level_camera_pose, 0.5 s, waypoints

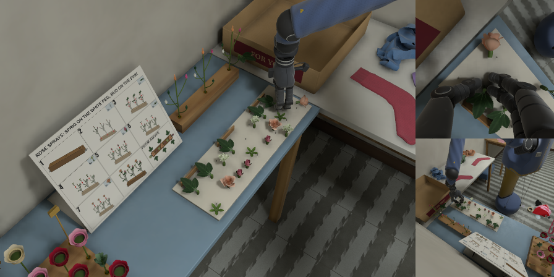R 253 1150 1078, 5 100 -2, 11 -3 -99, 10, tips 0 -17 176, 15 16 178, -15 16 178. Base. Camera 1183, 0 78 62, 100 0 0
R563788519505600498511497401010t500500500i500500500m500500500 B500500500

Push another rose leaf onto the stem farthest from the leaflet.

R562788519505600497511497401002t500504501i500495500m500495500
